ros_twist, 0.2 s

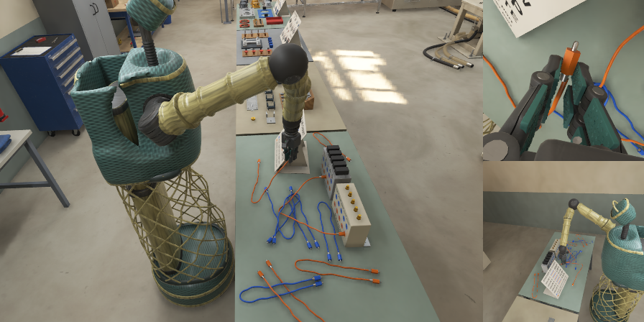R 620 -58 169, 5 4 -100, 59 -81 0, 15. Base. Camera 307 -1196 1141, 4 76 -65, 99 -10 -5

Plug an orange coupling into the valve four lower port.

twist: {linear: {x: 0.208, y: -0.160, z: -0.115}, angular: {x: -0.01, y: -0.01, z: -1.26}}
gripper: {position: 0.000}
cmd_vel: {linear: {x: 0.000, y: 0.000}, angular: {z: 0.00}}
